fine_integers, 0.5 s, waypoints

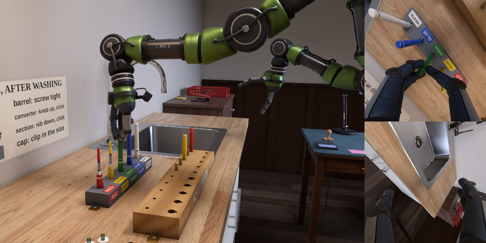R 393 -338 201, 67 -27 -70, 64 -26 72, 126, tips 0 -75 146, 12 74 147, -12 74 147. L 715 248 143, 20 -19 -96, -70 66 -27, 0, tips 0 9 144, 12 -10 147, -12 -6 145. Base. Camera 306 1034 365, 27 -94 -20, -96 -28 2
39283,-33831,20145,20071,13479,5746,12610,0,-7487,14558,1152,7368,14672,-1151,7368,14672,71464,24799,14349,-11916,27662,-3881,0,0,867,14447,1152,-984,14692,-1152,-618,14532,0,0,0

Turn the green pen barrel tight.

39276,-33837,20141,20070,13473,5760,12610,0,-7483,14560,1152,7360,14675,-1152,7360,14675,71934,24883,14337,7216,30893,-4216,0,0,-174,13992,1151,68,14214,-1151,42,14234,8,-7,0
